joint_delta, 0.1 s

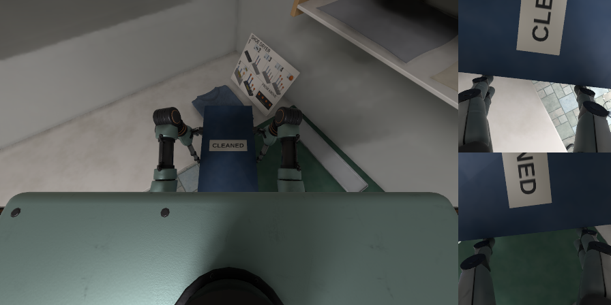R joints 5 -6 102 11 -107 8, 442 -138 156, 0 28 -96, 100 -7 -2, 126, tips 0 -75 145, 12 74 147, -12 74 147. L joints 5 -4 102 13 -107 8, 442 150 154, 0 -29 -96, -100 -7 2, 126, tips 0 75 146, 12 -74 147, -12 -74 146. Torso joints 901. Base. Head 0 66. Camera 113 2 819, 41 0 -91, 0 -100 0

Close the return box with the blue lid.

R496496504501502505500t500502501i500496501m500500500 L497496504501502507500t500498501i500502500m500501500 B497498492
